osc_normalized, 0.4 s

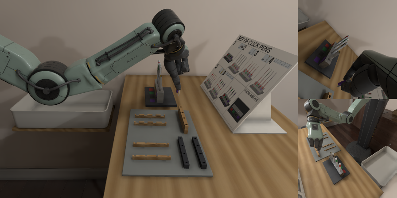R 808 99 946, 29 0 -96, 34 94 10, 0, tips 20 44 149, 22 69 150, 8 54 76, -14 52 68. Camera 544 -578 1225, 20 88 -43, 98 -21 3

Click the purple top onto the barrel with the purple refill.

[-0.057, 0.131, 0.095, -0.009, 0.002, -0.432, 0.99, 0.000, 0.000, 0.000, 0.000, 0.000, 0.000, 0.000, 0.000, 0.000, 0.000, 0.000, 0.000]
